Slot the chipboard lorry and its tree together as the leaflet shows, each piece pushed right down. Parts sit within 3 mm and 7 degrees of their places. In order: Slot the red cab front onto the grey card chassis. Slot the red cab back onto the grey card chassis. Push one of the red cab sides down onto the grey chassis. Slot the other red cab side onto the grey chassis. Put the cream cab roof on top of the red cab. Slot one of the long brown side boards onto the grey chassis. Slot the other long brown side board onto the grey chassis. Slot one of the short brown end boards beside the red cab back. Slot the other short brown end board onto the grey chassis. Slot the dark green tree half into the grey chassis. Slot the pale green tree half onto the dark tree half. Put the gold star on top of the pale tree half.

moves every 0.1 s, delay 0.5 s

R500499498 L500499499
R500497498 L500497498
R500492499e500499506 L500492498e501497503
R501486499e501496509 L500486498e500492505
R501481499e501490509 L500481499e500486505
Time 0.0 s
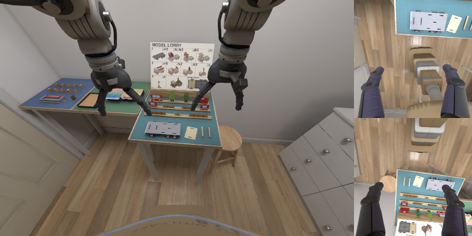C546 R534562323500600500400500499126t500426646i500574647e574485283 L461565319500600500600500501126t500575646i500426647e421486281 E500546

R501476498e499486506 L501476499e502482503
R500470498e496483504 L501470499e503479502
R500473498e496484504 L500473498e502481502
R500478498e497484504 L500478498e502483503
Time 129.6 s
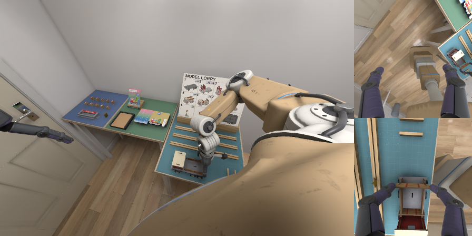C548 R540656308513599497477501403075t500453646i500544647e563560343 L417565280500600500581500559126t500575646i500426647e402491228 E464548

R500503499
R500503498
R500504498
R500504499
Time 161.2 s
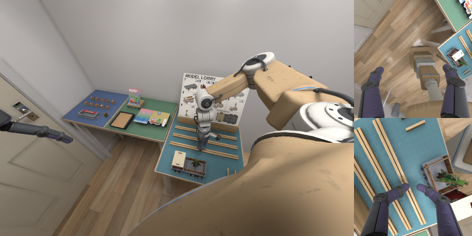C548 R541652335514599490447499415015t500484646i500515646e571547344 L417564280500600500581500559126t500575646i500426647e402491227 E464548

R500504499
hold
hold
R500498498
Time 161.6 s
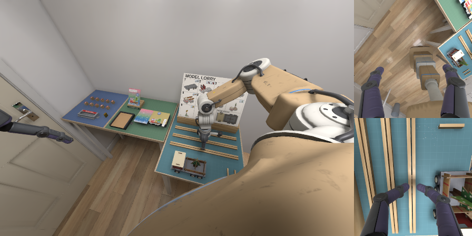C548 R544659340514599496473500404015t500484646i500515646e571551344 L417564280500600500581500559126t500575646i500426647e402491227 E464548

hold
hold
hold
hold
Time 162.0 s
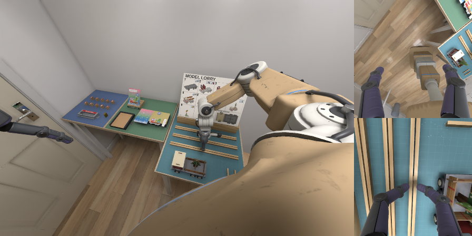C548 R544663340513599497476500403015t500484646i500515646e571553343 L417565280500600500581500559126t500575646i500426647e402491227 E464548

R500503499
R500509498
R500512498
R500512499
R500508499
R500504498
hold
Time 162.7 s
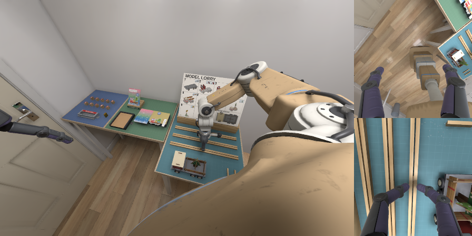C548 R544664340513599497476500403015t500484646i500515646e570554343 L417565280500600500581500559126t500575646i500426647e402491227 E464548

hold
hold
Rt500504500i500496500
hold
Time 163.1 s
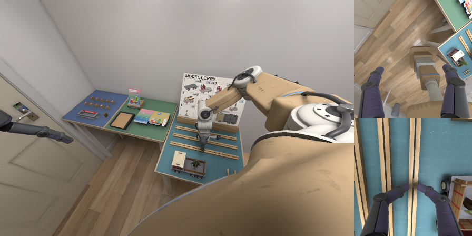C548 R544669340513599496476500403015t500484646i500515646e569557343 L417565280500600500581500559126t500575646i500426647e402491227 E464548

Rt500504500i500496500
Rt500504500i500495500
Rt500504500
Rt500504500i500495500
Rt500504500i500495500
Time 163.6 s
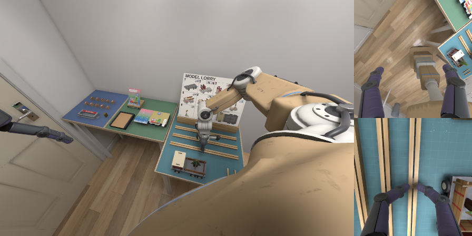C548 R544669340513599497476500403010t500487646i500513646e569557343 L417565280500600500581500559126t500575646i500426647e402491227 E464548

Rt500502499i500497498
Rt500506497i500490495
Rt500511494i500483491
R500497499t500512494i500482491
